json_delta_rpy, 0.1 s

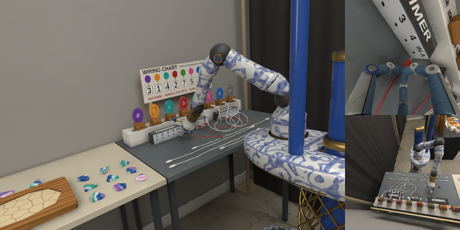R 620 165 854, 66 -7 -75, 29 -90 34, 0, tips 0 -8 133, 5 4 131, -7 7 134. Base. Camera -491 943 1347, 81 -52 -26, -56 -82 -11

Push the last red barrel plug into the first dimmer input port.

{"arm": {"position": {"x": 1.5, "y": -0.6, "z": -1.3}, "grip": 0.10, "thumb": {"thumb_x": 0.0, "thumb_y": -0.7, "thumb_z": 1.1}, "index": {"index_x": 1.1, "index_y": 1.2, "index_z": 1.1}, "middle": {"middle_x": -0.8, "middle_y": 1.1, "middle_z": 1.2}}}
